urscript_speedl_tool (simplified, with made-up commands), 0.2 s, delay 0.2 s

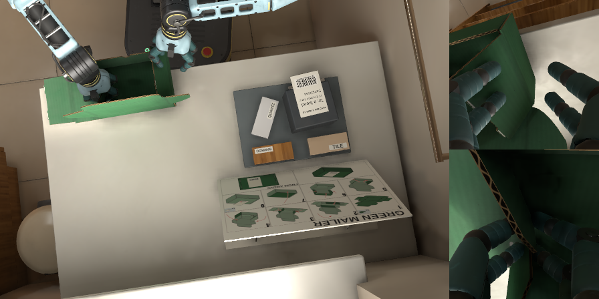R -338 1316 313, 1 100 -7, 98 1 19, 0, tips 18 -1 130, 19 13 128, -19 8 129, -19 -6 128. L -134 1217 377, -13 96 -24, 98 9 -15, 46, tips 19 31 131, 19 -31 131, -19 -28 131, -19 31 131. Base. Camera 2134, 0 99 12, 100 0 0

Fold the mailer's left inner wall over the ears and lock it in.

right: speedl(in_tool([0.000, 0.000, 0.000, 0.00, 0.05, 0.01]), a=5)
right: rq_move(255)
right: set_thumb([0.000, 0.000, 0.000])
right: set_index([0.000, 0.000, 0.000])
right: set_middle([0.000, 0.000, 0.000])
right: set_ring([0.000, 0.000, 0.000])
left: speedl(in_tool([-0.002, -0.052, 0.059, -0.06, 0.27, -0.44]), a=5)
left: rq_move(151)
left: set_thumb([0.000, 0.000, 0.000])
left: set_index([0.000, 0.000, 0.000])
left: set_middle([0.000, 0.000, 0.000])
left: set_ring([0.000, 0.000, 0.000])
set_base([0.000, 0.000, 0.00])
